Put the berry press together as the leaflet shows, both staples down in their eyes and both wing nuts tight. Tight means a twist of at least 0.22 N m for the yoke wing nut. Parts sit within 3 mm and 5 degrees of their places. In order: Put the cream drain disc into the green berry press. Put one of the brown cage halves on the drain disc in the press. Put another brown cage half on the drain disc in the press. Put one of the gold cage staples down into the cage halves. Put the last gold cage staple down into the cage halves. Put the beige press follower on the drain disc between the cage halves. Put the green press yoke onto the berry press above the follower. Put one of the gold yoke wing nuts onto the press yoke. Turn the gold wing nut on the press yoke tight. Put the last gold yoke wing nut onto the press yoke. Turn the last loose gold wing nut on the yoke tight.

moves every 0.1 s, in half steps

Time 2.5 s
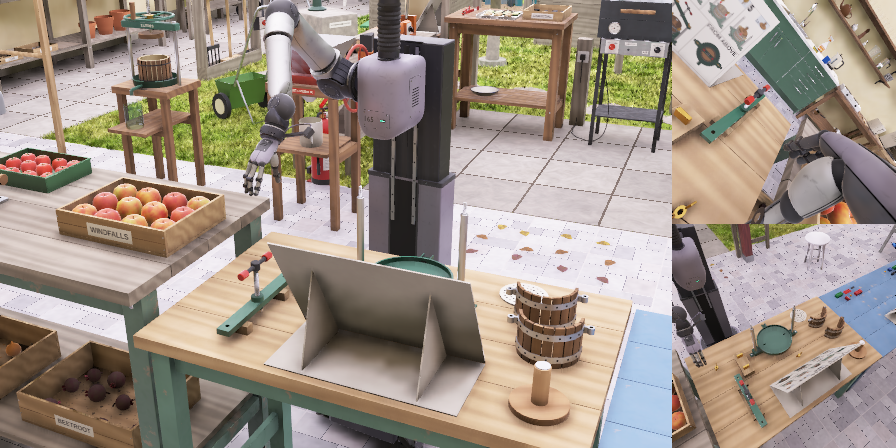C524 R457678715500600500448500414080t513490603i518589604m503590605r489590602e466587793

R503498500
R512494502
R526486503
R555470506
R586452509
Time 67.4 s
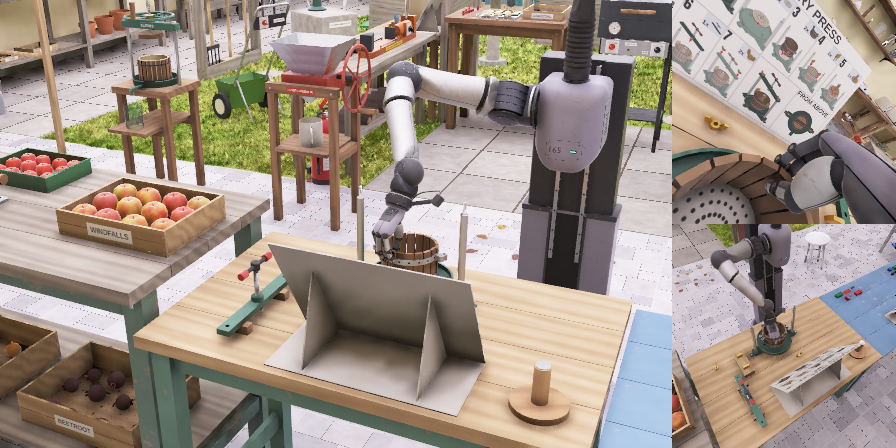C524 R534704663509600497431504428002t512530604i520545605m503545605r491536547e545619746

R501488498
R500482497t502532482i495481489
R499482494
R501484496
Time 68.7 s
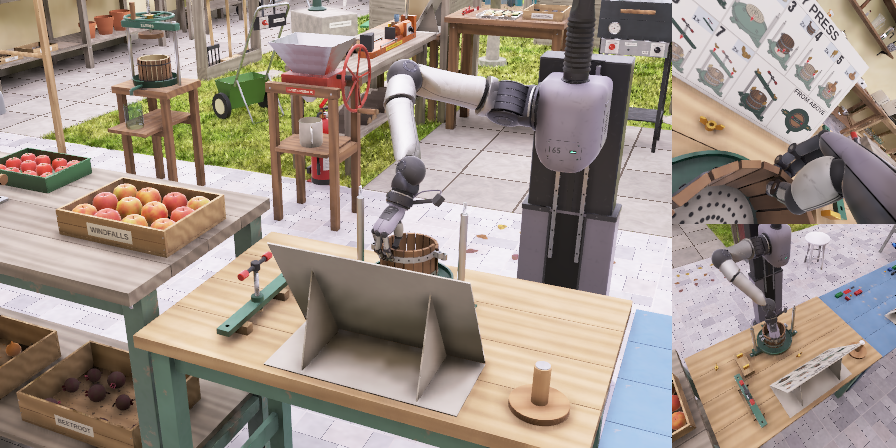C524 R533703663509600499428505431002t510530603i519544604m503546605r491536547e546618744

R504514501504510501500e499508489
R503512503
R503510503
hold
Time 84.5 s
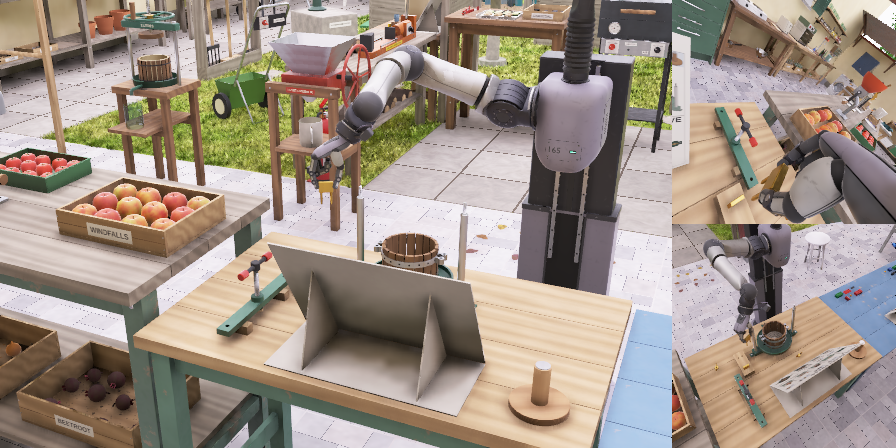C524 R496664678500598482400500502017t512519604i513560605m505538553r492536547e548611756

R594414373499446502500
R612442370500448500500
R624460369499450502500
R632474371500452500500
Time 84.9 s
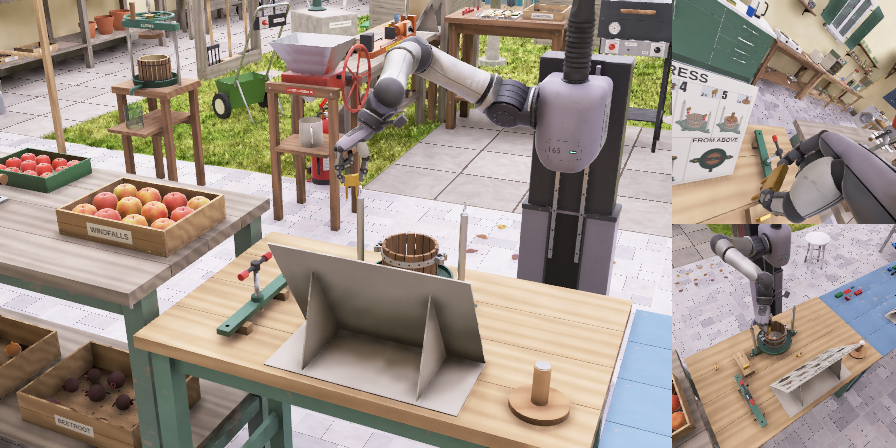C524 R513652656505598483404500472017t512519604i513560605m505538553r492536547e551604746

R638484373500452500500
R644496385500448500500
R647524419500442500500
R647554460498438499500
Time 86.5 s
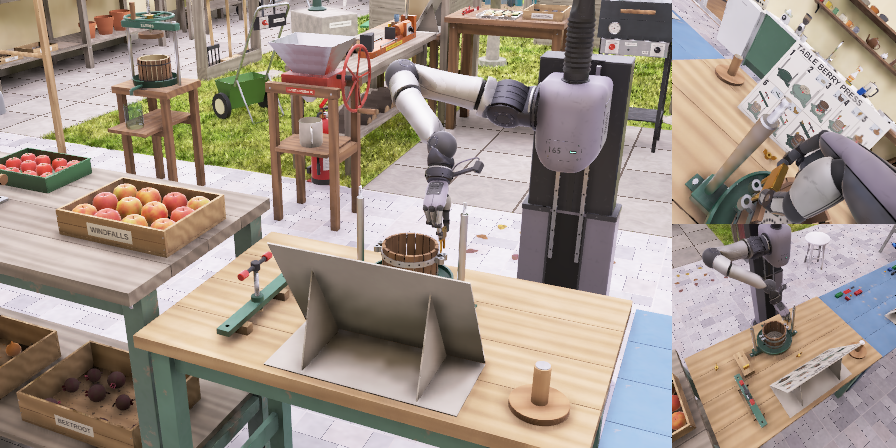C524 R563689667516598492457500410017t512519604i513560605m505538553r492536547e545621759

R502500501501500498500
hold
hold
hold
hold
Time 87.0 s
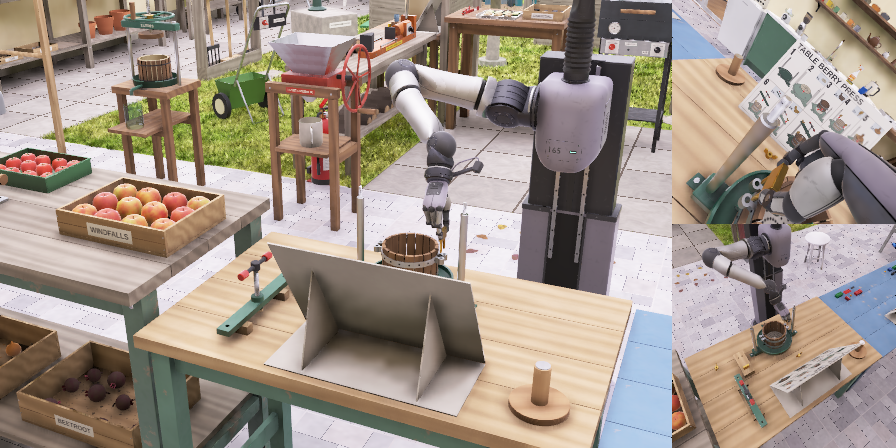C524 R563689667516598493457500410017t512519604i513560605m505538553r492536547e545621760

R504500498500500503500
R507502495499500504500
R508506496
R505510497
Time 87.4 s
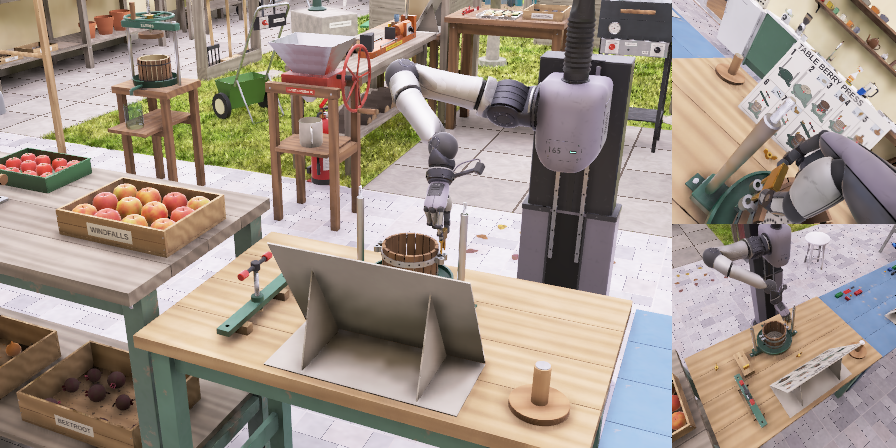C524 R564690666515599492457499410017t512519604i513560605m505538553r492536547e545621759

R503512500
R503514500
R503514500
R503516500
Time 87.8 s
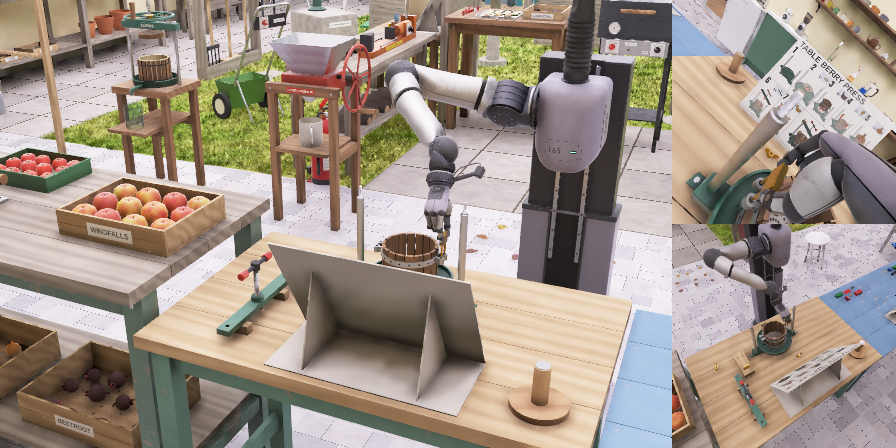C524 R564692667515599492457499410017t512519604i513560605m505538553r492536547e545621758

R501514498
R502516501
R502514501
R502514501
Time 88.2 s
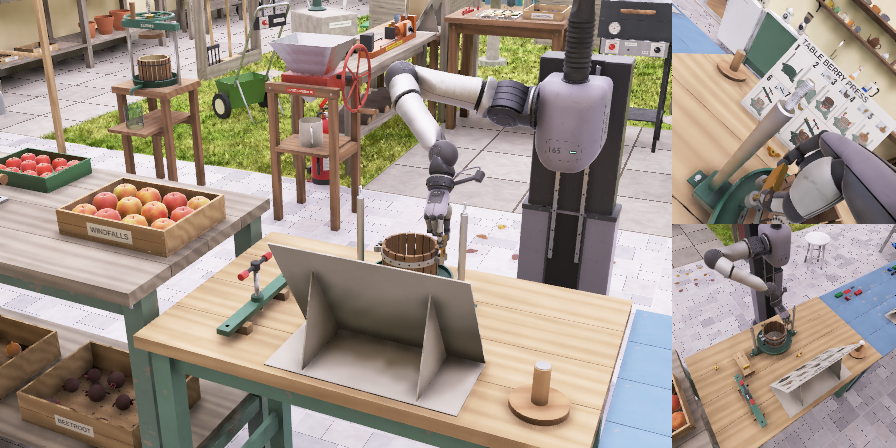C524 R564695667515599492457499409017t512519604i513560605m505538553r492536547e545621757

R503514500
R501514498500502503500
R501514498
R500514500
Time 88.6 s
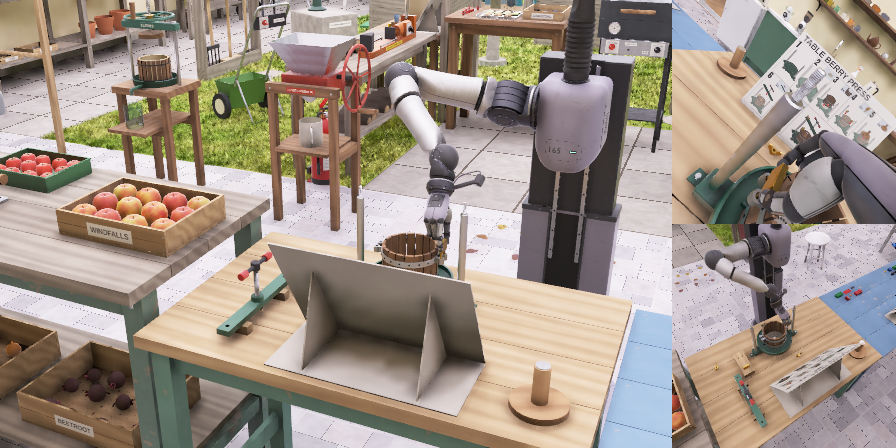C524 R564697666514599492457499410017t512519604i513560605m505538553r492536547e544622756

R502516501500502500500
R502514501
R503514500
R503512500
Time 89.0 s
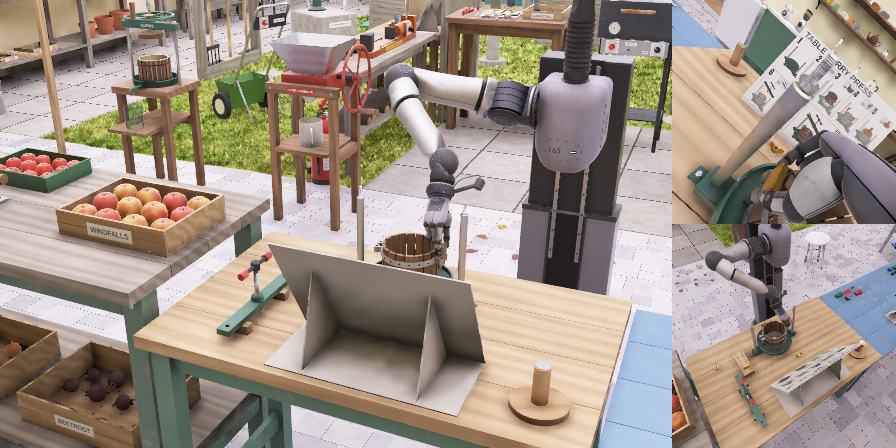C524 R564700667514599492456499410017t512519604i513560605m505538553r492536547e544623755

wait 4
Rt501510498i502489498
R500500500t500501500i500500501
R500498500t500499500i500501500
Rt500497500i500502500
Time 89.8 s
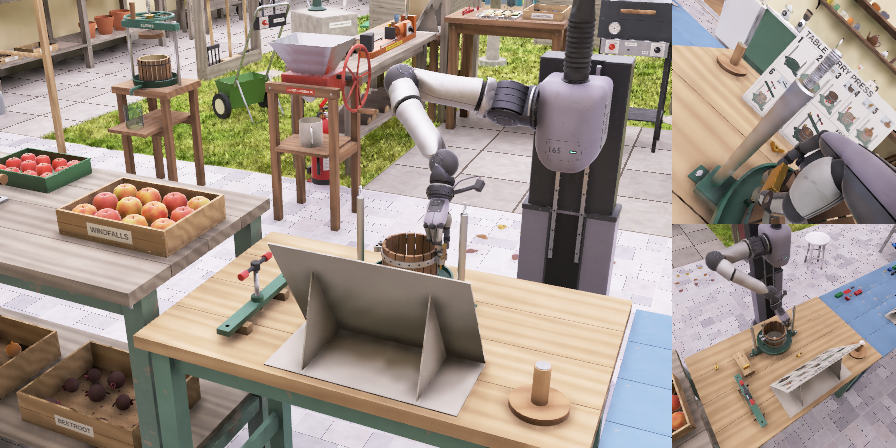C524 R564700667514599492456499410020t513517604i513562606m505538553r492536547e544623754

R501496498t500496500i500503499
R501494498t500494500i500506500m500499502r500499502
R500480500i500505500m500500505r500499504
R499462502500502500500m500500505r500499506
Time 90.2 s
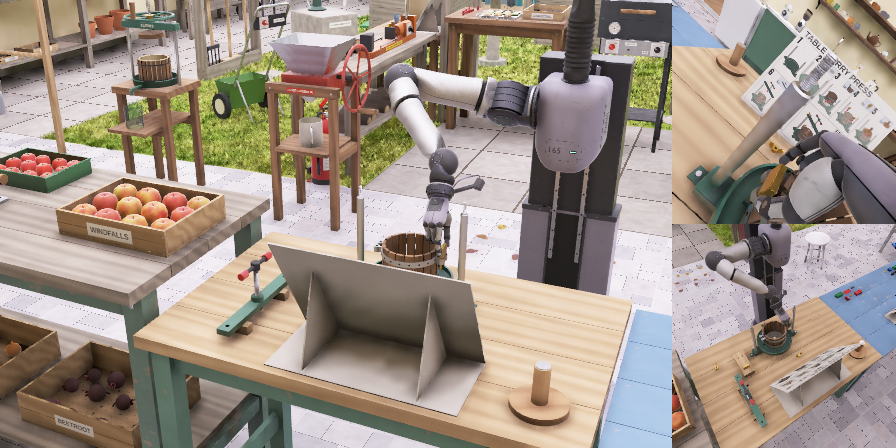C524 R563699667514599492456499410028t512512604i513567605m505537556r492535550e544623755

R497432503502510501500m500500505e504488529
R499408502503522503500m500500505r500499504
R502382494508542506500
R507366488511560509500m500500502r500500502
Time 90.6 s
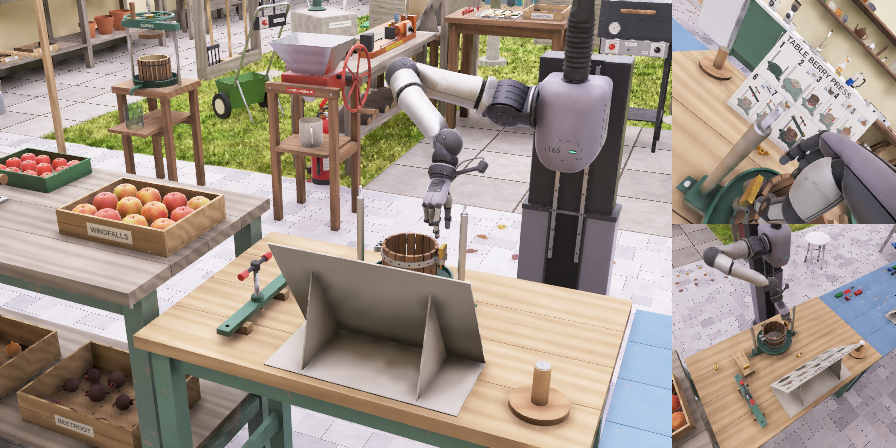C524 R563688667512599492448499414029t512511604i513568605m505537561r492534554e545619758

R512358482512572510500
R515356479512578510500
R518364476514580509500
R520378470515576507500
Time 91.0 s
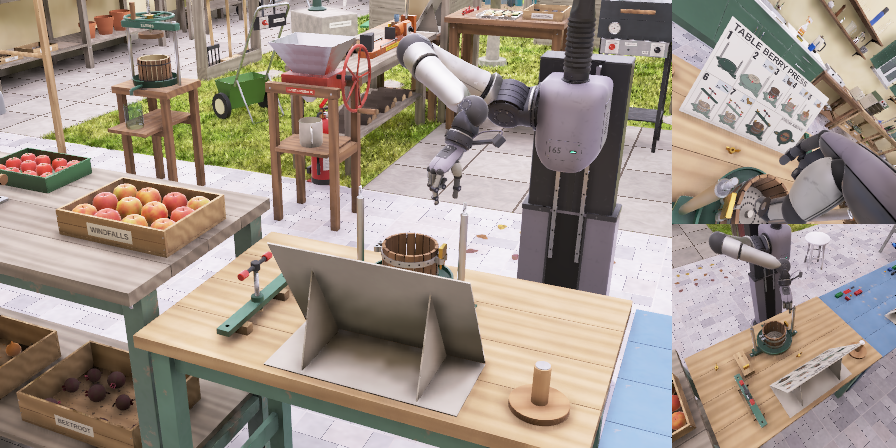C524 R564665663504600496417501445029t512511604i513568605m505537562r492534555e552603748

R523408469512562505500m500500501
R523440469510546503500
R518468478
R510486488
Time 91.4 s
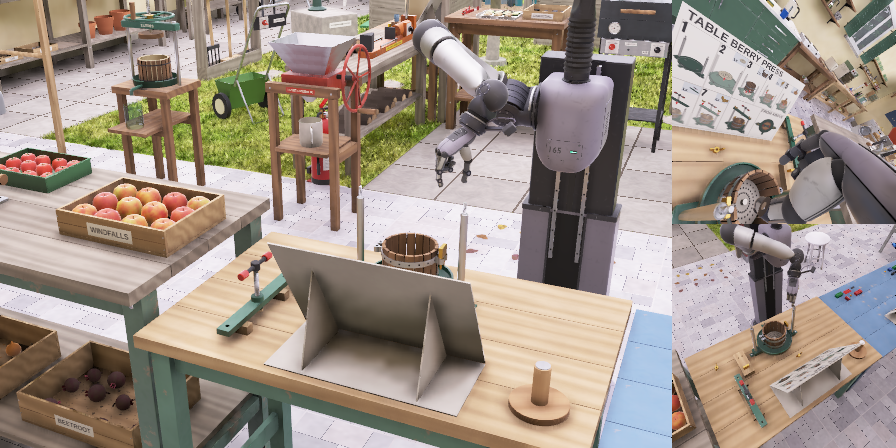C524 R566655659502600500406502466029t512511604i513568605m505537563r492534555e560592737

hold
R504498498500502500500
hold
hold
hold
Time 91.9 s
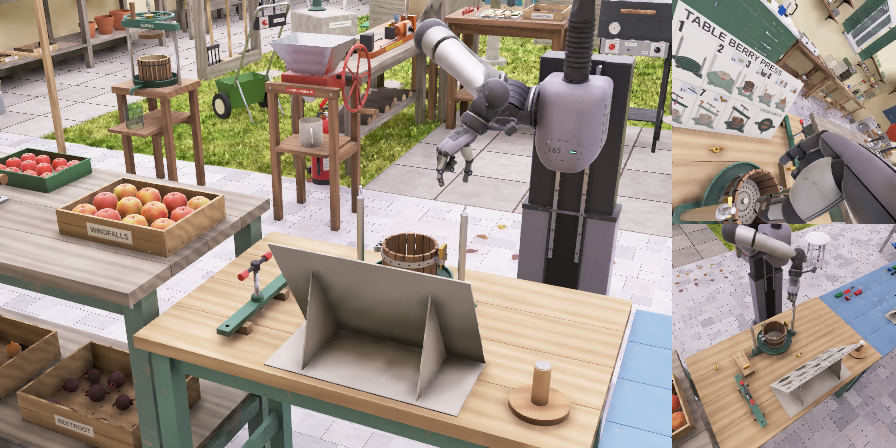C524 R567655659502600500405502468029t512511604i513568605m505537563r492534555e561592735

B501495500
B502485500
B503473500
B504462500
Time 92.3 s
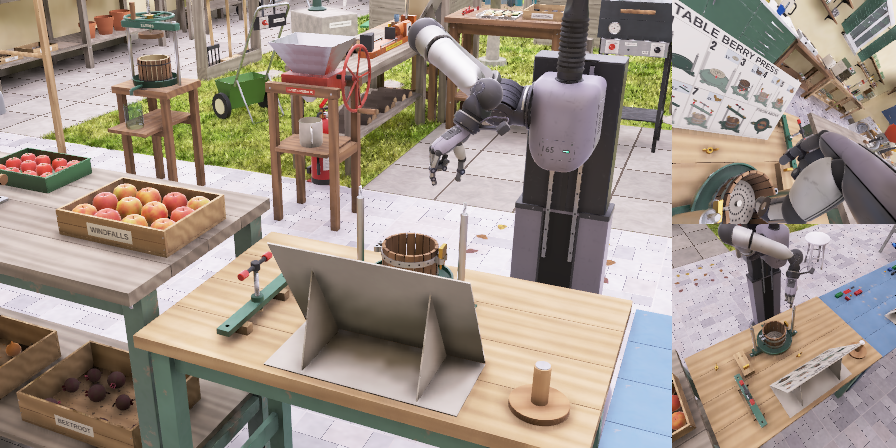C524 R563655660502600501405502468029t512511604i513568605m505537563r492534555e556592737

B505453500
R496500502 B506445500
B507438500
B507433500
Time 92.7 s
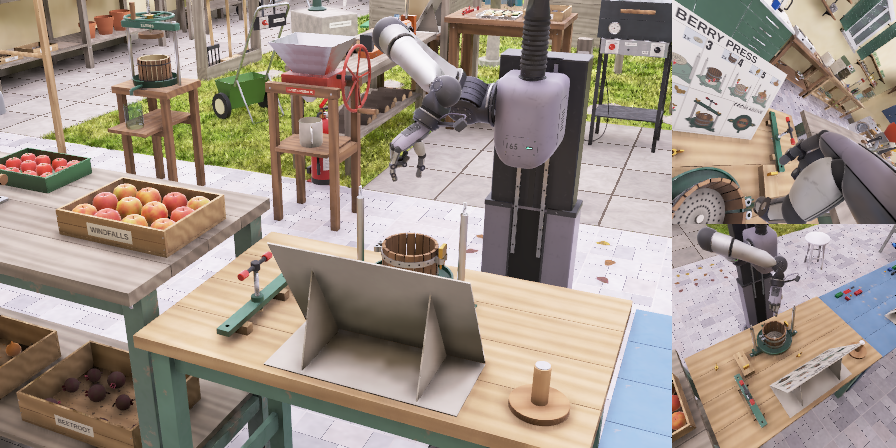C524 R538655669502600500405502468029t512511604i513568605m505537563r492534555e536592744

B507430500
B507429500
B508429500
B508432500
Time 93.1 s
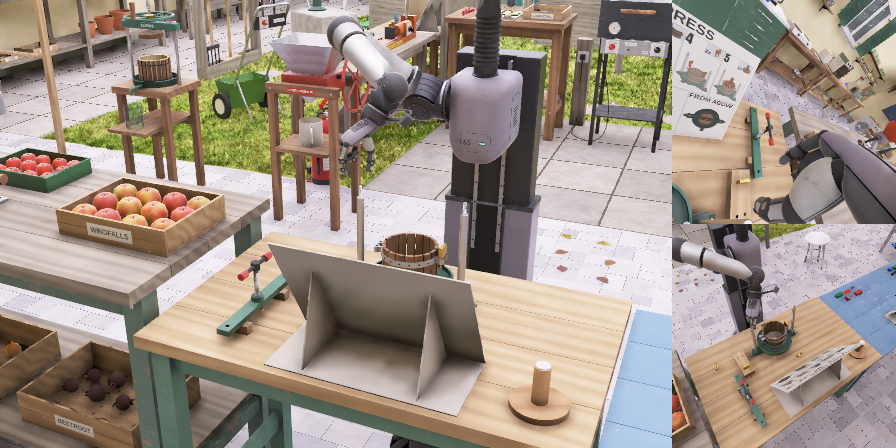C524 R510655678502600500405502468029t512511604i513568605m505537563r492534555e508592754

B507437500
B506444500
B505451500
B504460500
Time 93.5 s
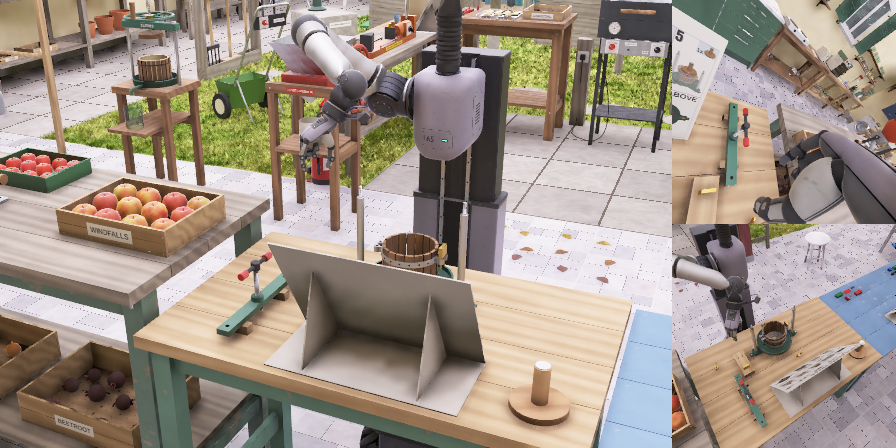C524 R489655685502600500405502468029t512511604i513568605m505537563r492534555e486592761

B503470500
B502482500
hold
hold
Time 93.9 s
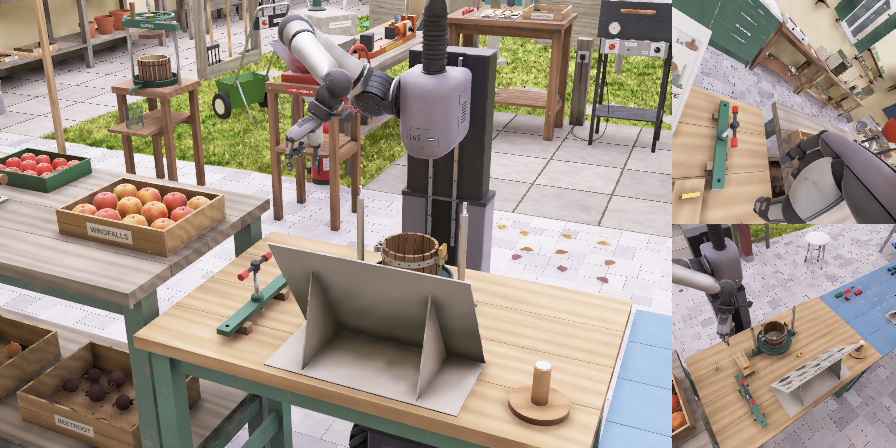C524 R483655688502600500405502468029t512511604i513568605m505537563r492534555e478592764

hold
hold
hold
hold
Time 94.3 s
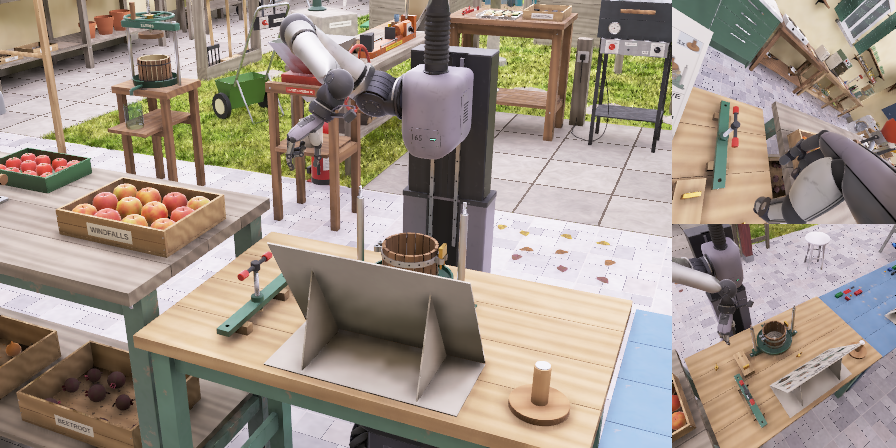C524 R483655687502600500405502468029t512511604i513568605m505537563r492534555e478592764

hold
hold
R504514498502506501500t500498500i500502500
R503534497503514500500
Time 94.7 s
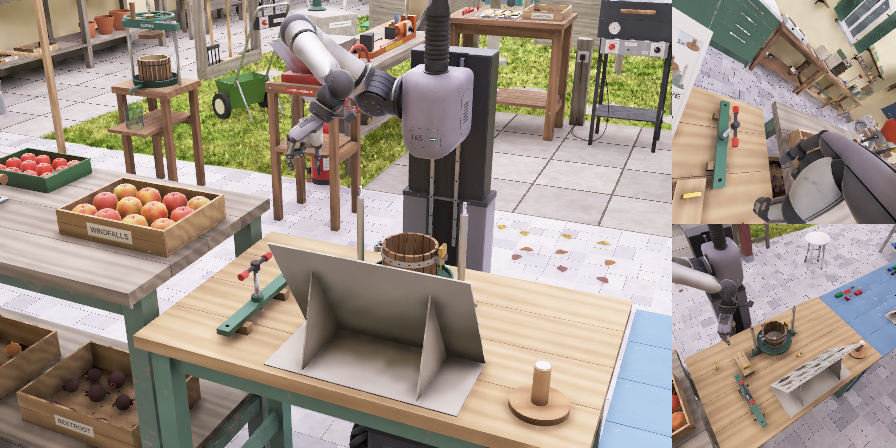C524 R483656687502600501405502469030t512510604i513569605m505537563r492534555e478592764

R503570490506530499500
R506604484508542499500
R507634479513554500500
R508654478514562499500
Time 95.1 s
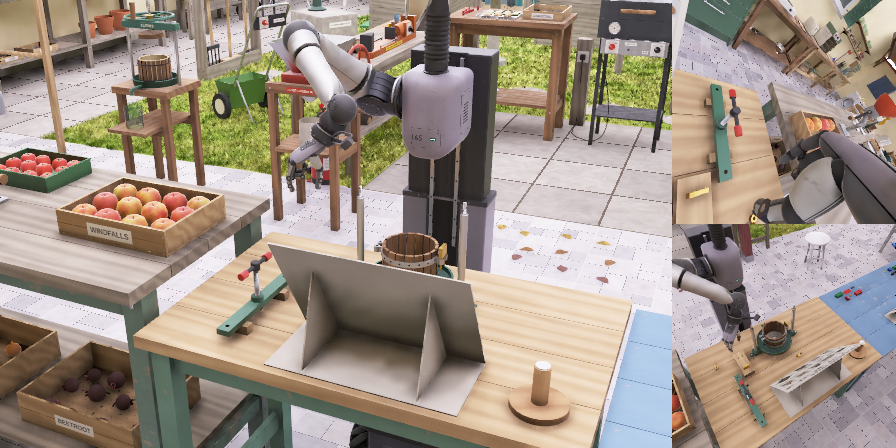C524 R483671685503600505401504490031t512509604i513570605m505537563r492534555e480594753

R507664479514566499500
R507666479513568497500
R507662479513566497500
R507650482511562496500
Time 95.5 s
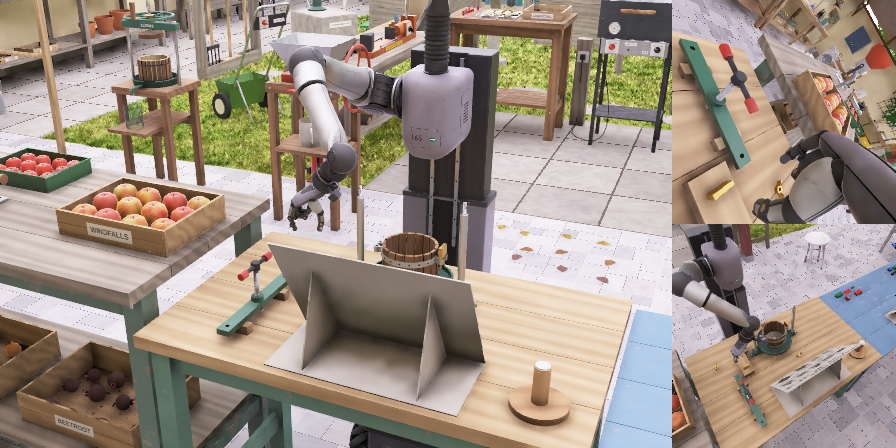C524 R484696682507599511403504525031t512509604i513570605m505537563r492534555e485607734

R506622487508550496500
R505590491505536497500
R504552495
R504526498501510498500
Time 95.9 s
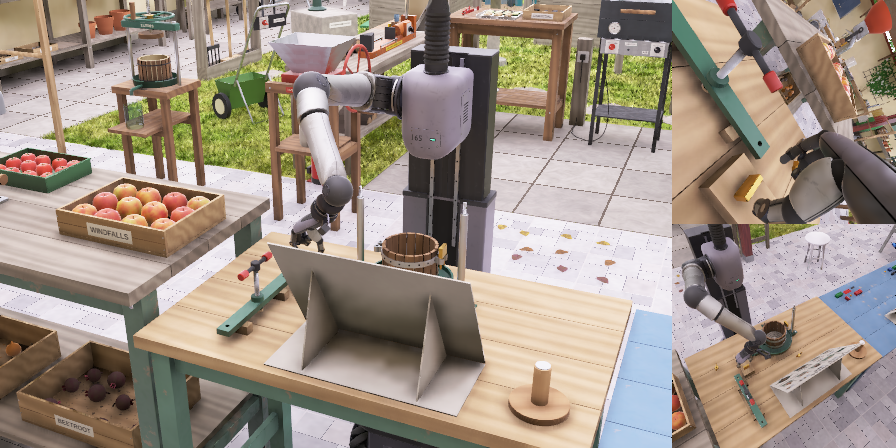C524 R485709681511599512410505543031t512509604i513570605m505537563r492534555e487620725

hold
hold
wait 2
R502504501
R503512503
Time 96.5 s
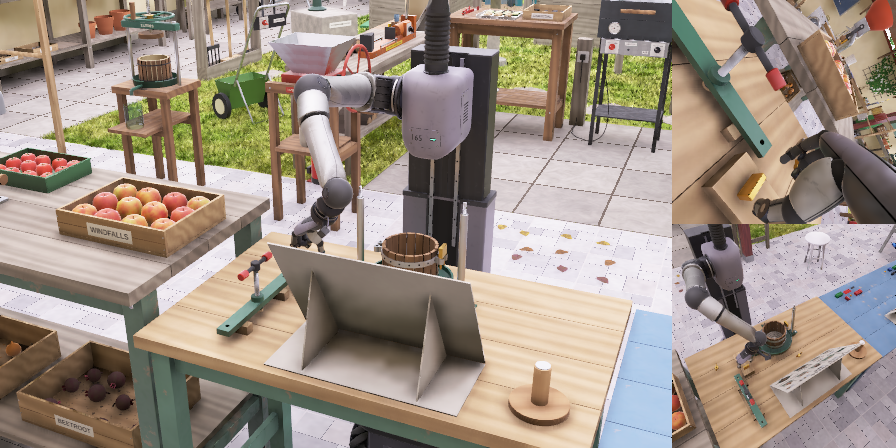C524 R485710680512599512410505544031t512509604i513570605m505537563r492534555e488622724

R505526507
R508540509499500502500
R508546509
R509546508
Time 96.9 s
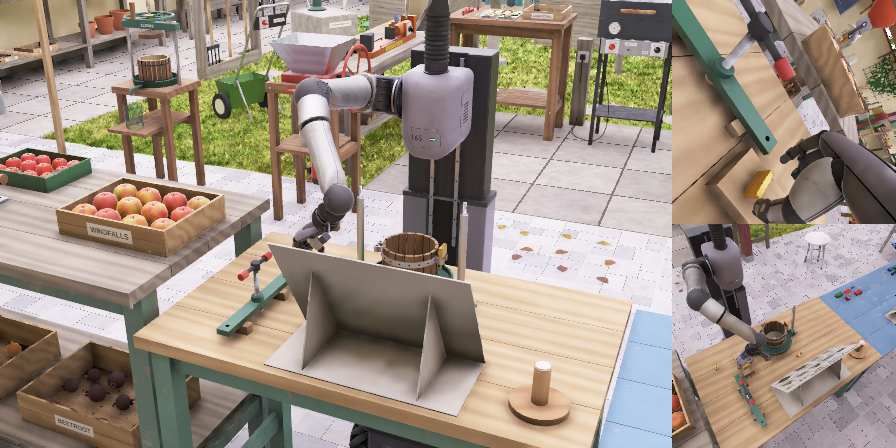C524 R485716681511599512410505544031t512509604i513570605m505537563r492534555e488624723

R506538505
R506530505
hold
R503508503
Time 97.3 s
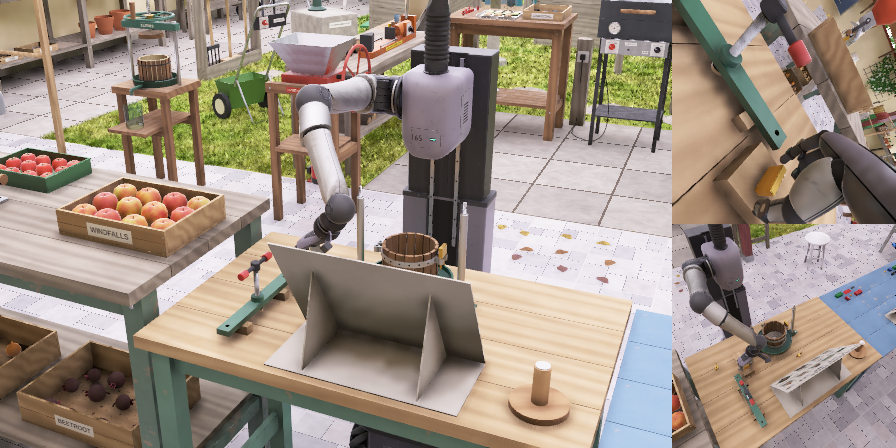C524 R486721682511599512410505544031t512509604i513570605m505537563r492534555e489628722

hold
hold
hold
Rt500509500i500492500
Rt500513500i500488500
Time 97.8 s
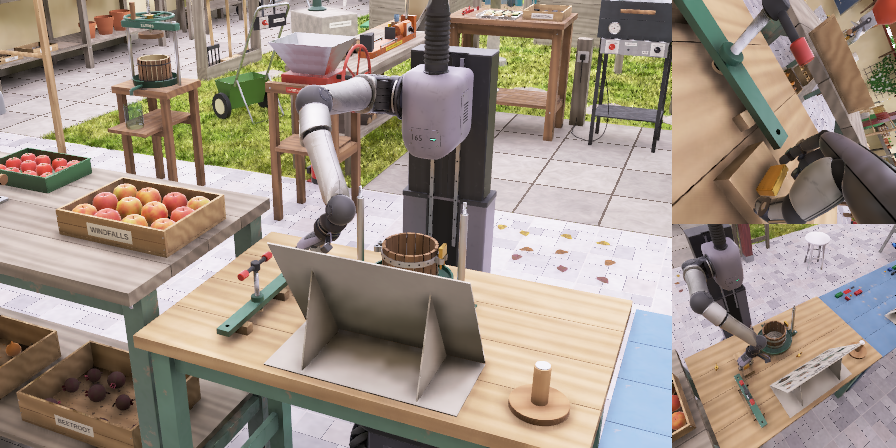C524 R486721682511599512410505544025t512513604i513565605m505537563r492534555e489628722

Rt500512500i500488500
Rt500503500i500497500m500500499
Rt501508498i501491497m500500498r500500498
Rt501516496i502484495m500500497
Rt502518495i503482495m500500497r500500498
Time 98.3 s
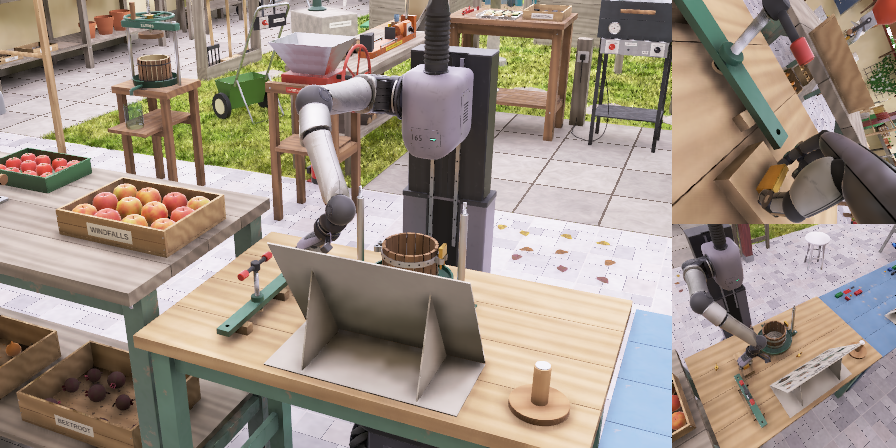C524 R486721682511599512410505544017t512518604i513560605m505537560r492534554e489628722

Rt502520495i503481495m500500497r500500498
R503488500i502481495m500500497r500500498
R503472500r500500498
R503448500m500500497r500500498
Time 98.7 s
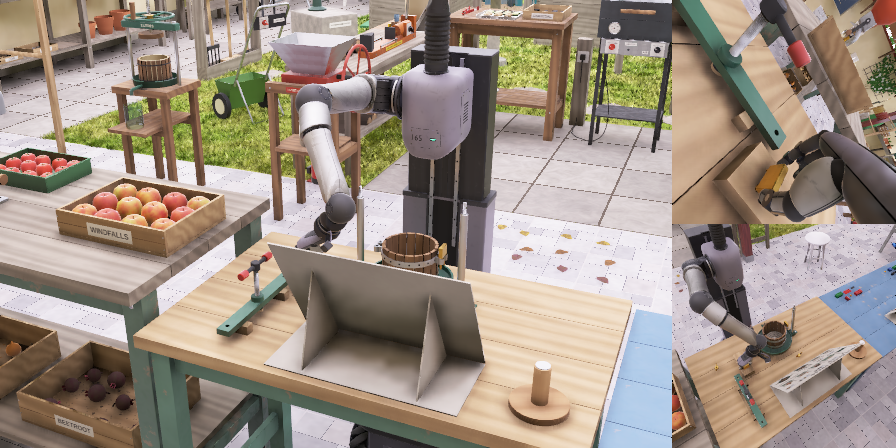C524 R486720682511599512410505544017t513519604i513560605m505537557r492534551e489627722

R503424503
R507400501500490500500m500500498r500500498
R514382501500476500500m500500498r500501498
R524368502500458500500
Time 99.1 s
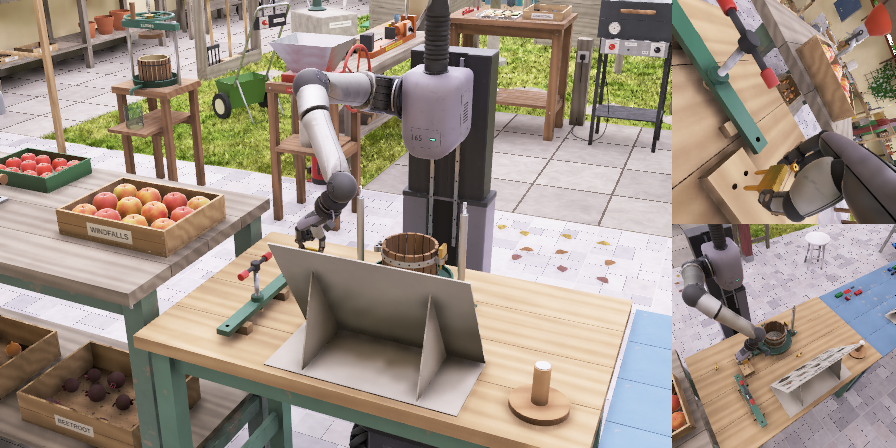C524 R487705682511599512408505538017t513519604i513560605m505537554r492535549e487618726

R534356502500440500500
R542346503500426500500m500501499r500501498
R544342503500418500500
R546340504500416500500
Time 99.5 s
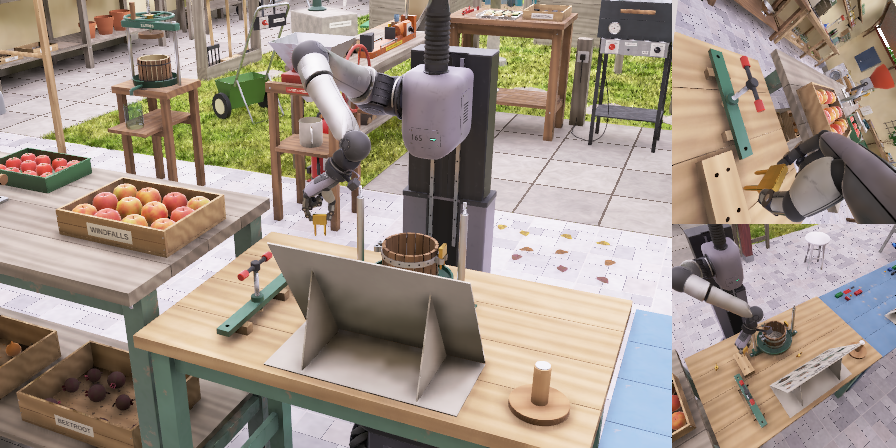C524 R492686682507599514400506508017t513519604i513560605m505538553r492536547e487603734

R546340504502414501500
R549342504502414501500
R553346502502414501500
R564360501500414500500
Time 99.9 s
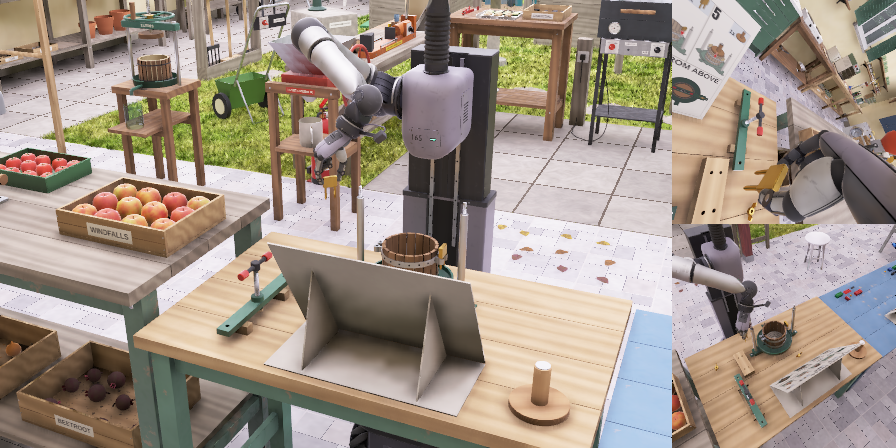C524 R499659682499599516409506459017t513519604i513560605m505538553r492536547e486592747

R580382501500414500500
R604414503500414500500
R628450505500414500500
R631504507502422501500
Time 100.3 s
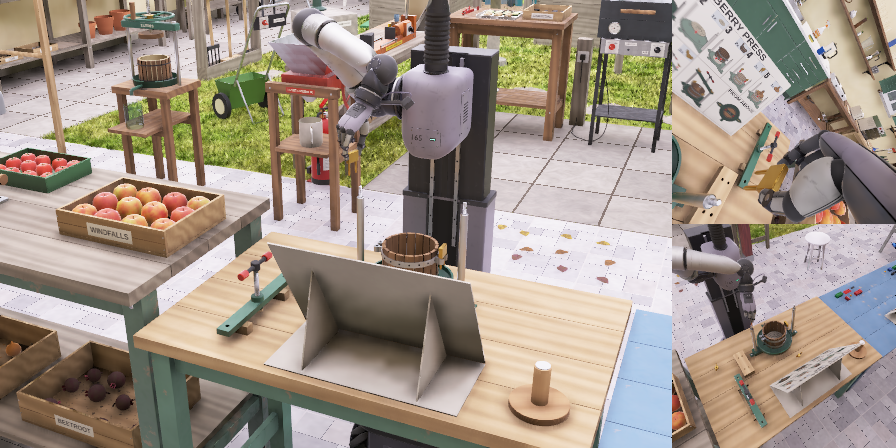C524 R514647683492599514436506423017t513519604i513560605m505538553r492536547e486587754

R612566509502438501500
R579620508500458500500
R547656505
R525670505500488497500
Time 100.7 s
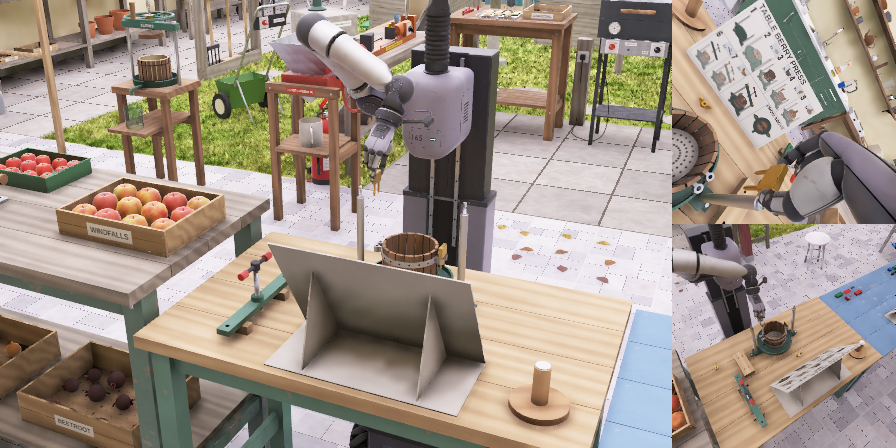C524 R526663683488599512455505411017t513519604i513560605m505538553r492536547e489589748

R512672505
R507652504
R505620504
R503578503e503540458
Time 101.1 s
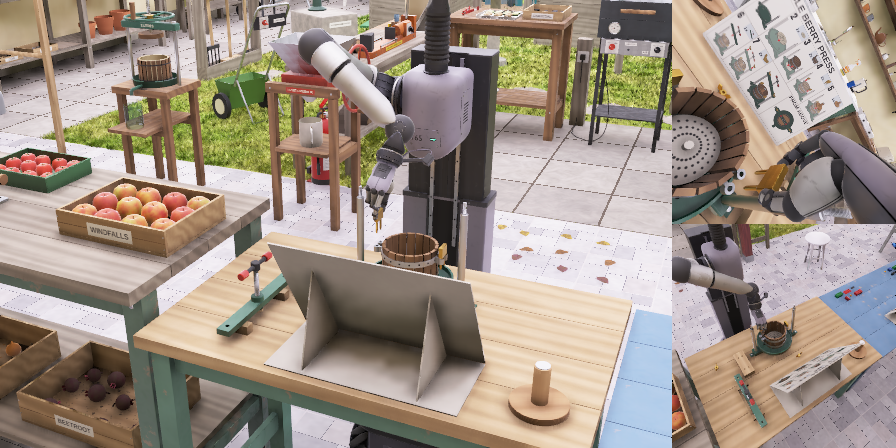C524 R527684684489599512456506410017t513519604i513560605m505538553r492536547e491596736

R502542501
R502518501
hold
hold
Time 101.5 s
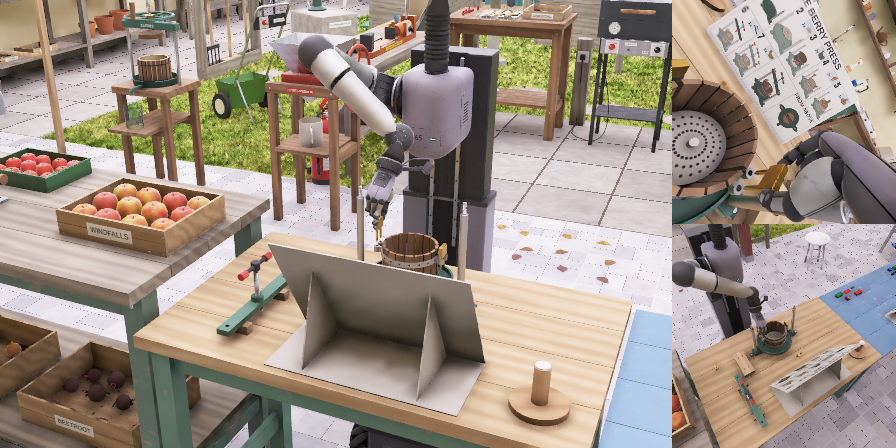C524 R527689684489599512456506410017t513519604i513560605m505538553r492536547e491600734

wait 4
R500498500
hold
hold
R502500501499498502500
R502504501497496503500
R503508503497494503500
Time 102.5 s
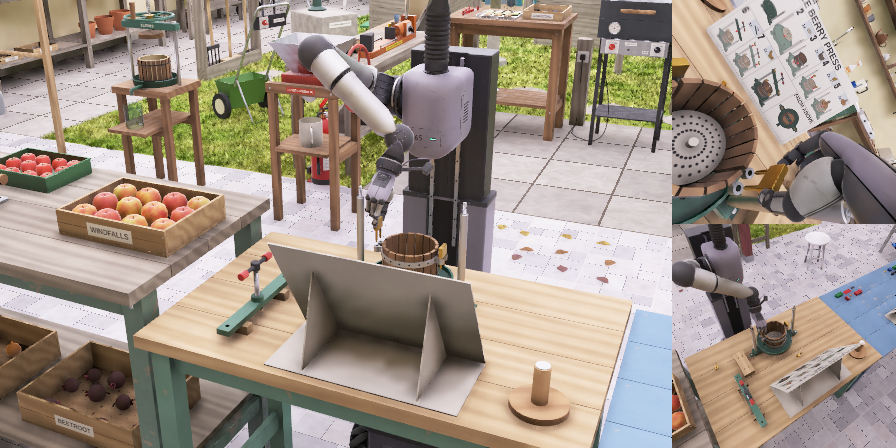C524 R527690684488599511457505410017t513519604i513560605m505538553r492536547e491600734

R504512501
R504512501
R502514501
R502514501t501519494
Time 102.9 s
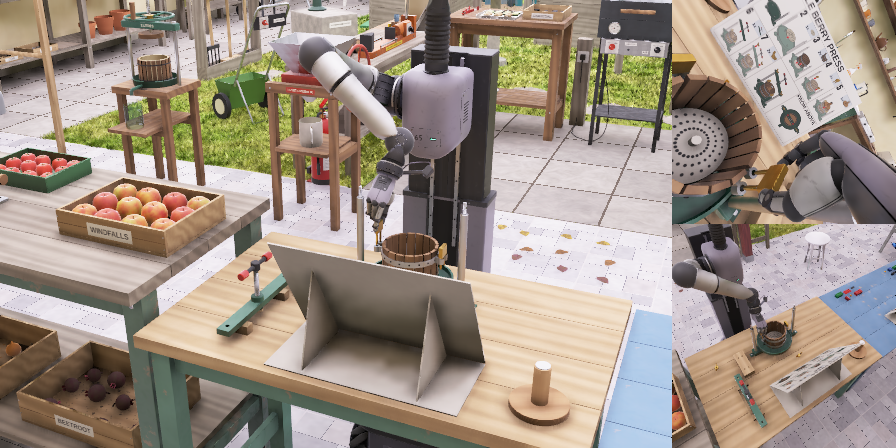C524 R527692684487599510459504409017t513519604i513560605m505538553r492536547e491601732

R502514501
R503514500
R503514500
R501514498
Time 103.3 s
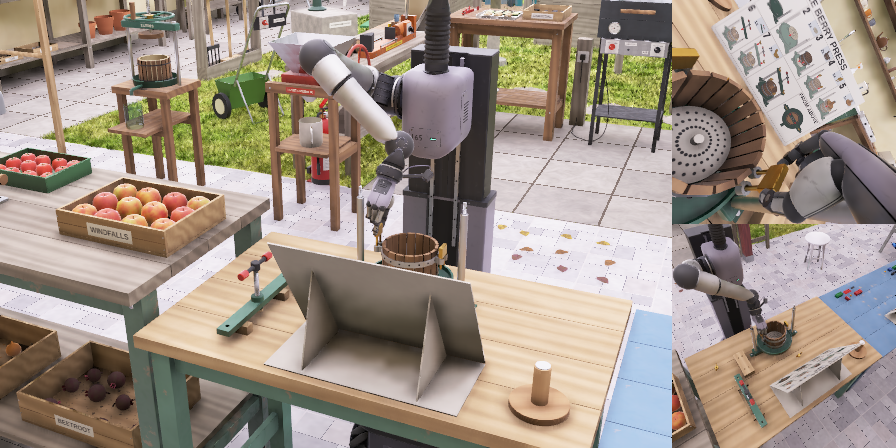C524 R527694684487599510459504409017t512519604i513560605m505538553r492536547e491602731

R500514500
R500514500500502500500
R500514500
R500512500
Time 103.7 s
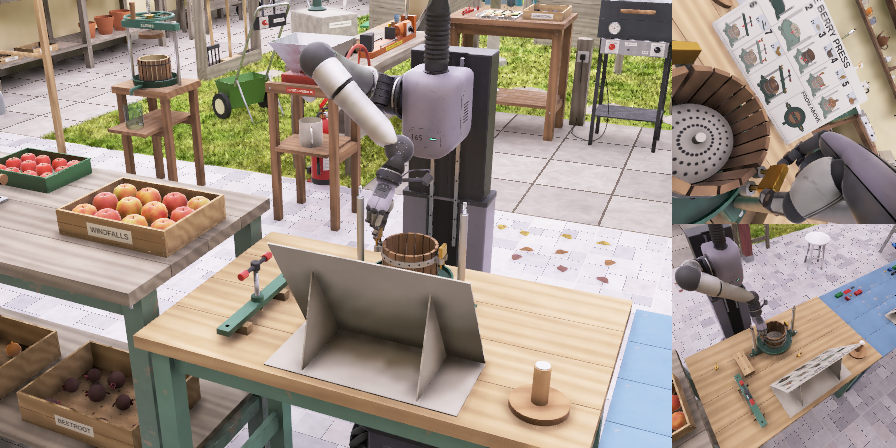C524 R527697684487599510458504409017t512519604i513560605m505538553r492536547e492603730

R500512500
R500514500
R500514500
R500514500
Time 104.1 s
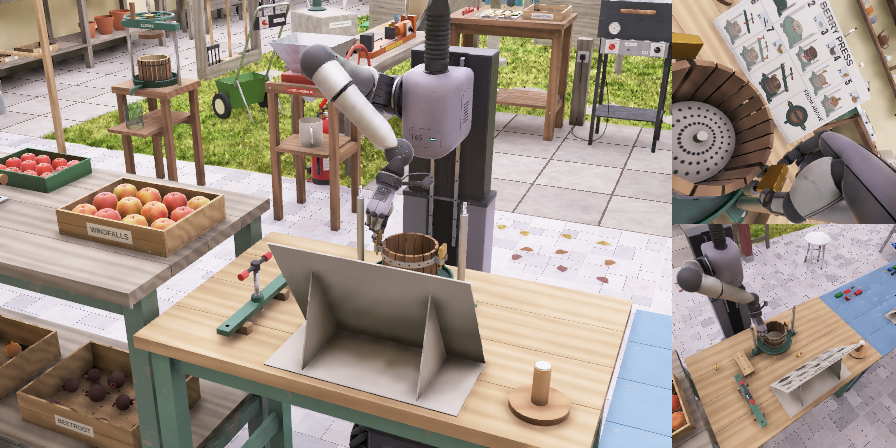C524 R527699684487599510458504409017t512519604i513560605m505538553r492536547e492605729

R500512500
R500510500
hold
hold
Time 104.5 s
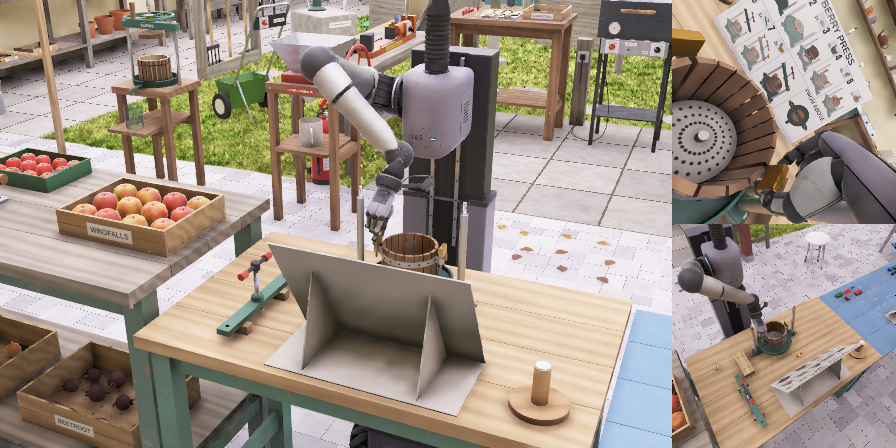C524 R527700684487599510458504409017t512519604i513560605m505538553r492536547e492605728

hold
R500502500t501514497i502485496
R502500501t500505499i500495499
Rt500499500i500501500
R502498501t500498500i500502500
Rt500497500i500503500
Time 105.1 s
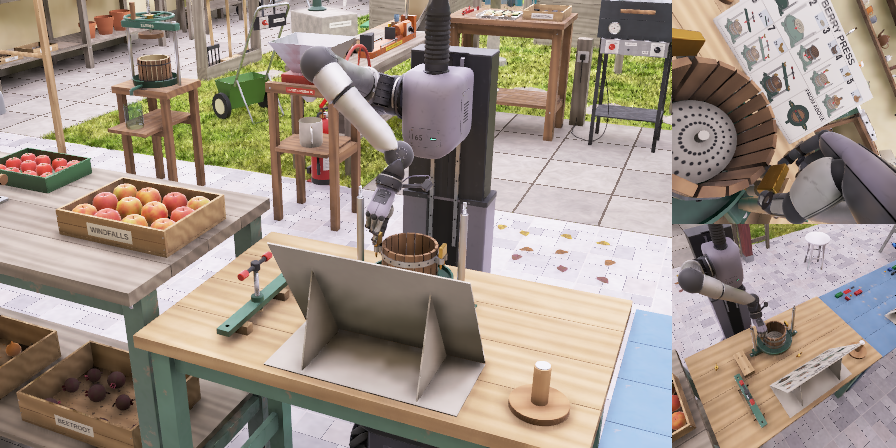C524 R527700684487599510458504409020t512517604i513562605m505538553r492536547e492605728

R503494500t500496500i500504500
R504482498t500495500i500505500m500499504r500499504
R504468493m500498506r500498505
R499452476m500499506r500498506
